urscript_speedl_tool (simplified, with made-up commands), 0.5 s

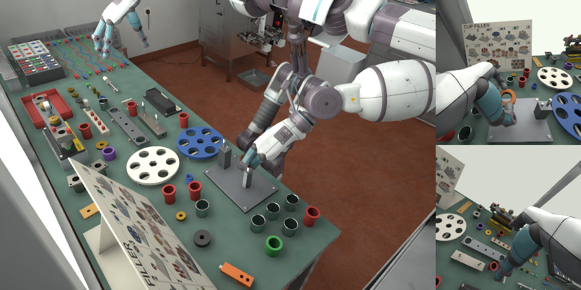R -291 404 919, 0 100 0, -78 0 -62, 119, tips 21 -14 152, 30 130 154, 6 130 155. L 109 582 591, -38 89 27, 59 1 81, 25, tips 24 -29 134, 24 -91 138, 9 -56 78. Base. Camera 710, 2 67 75, 100 -3 0

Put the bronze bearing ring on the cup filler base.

right: speedl(in_tool([0.000, 0.000, 0.000, 0.00, 0.00, 0.00]), a=5)
right: rq_move(0)
right: set_thumb([0.000, 0.000, 0.000])
right: set_index([0.000, 0.000, 0.000])
right: set_middle([0.000, 0.000, 0.000])
left: speedl(in_tool([-0.007, 0.009, 0.016, 0.00, 0.00, 0.00]), a=5)
left: rq_move(234)
left: set_thumb([0.000, 0.000, 0.000])
left: set_index([0.000, 0.000, 0.000])
left: set_middle([0.000, 0.000, 0.000])
set_base([0.000, 0.000, 0.000])
